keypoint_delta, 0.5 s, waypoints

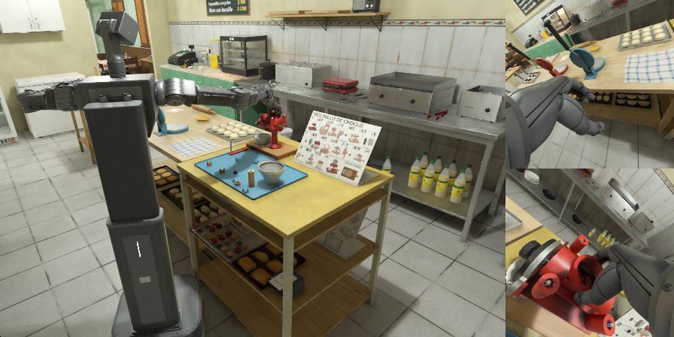R 103 559 1904, -5 100 5, 77 1 64, 52, tips 12 7 104, 20 72 105, 4 72 105, -8 36 47, -19 35 43. L -812 478 1854, 26 96 -5, -21 1 -98, 46, tips 13 -10 105, 20 -69 106, 5 -69 105, -8 -34 55, -18 -33 50. Base. Camera 765, -1 42 91, 100 3 0

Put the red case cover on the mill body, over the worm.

R497501501514500507491499488t503538490i500480497m500479495r500500500l500500500 L498500499501500496502500505t500500500i500500500m500500500r500500499l500500500 B500500500
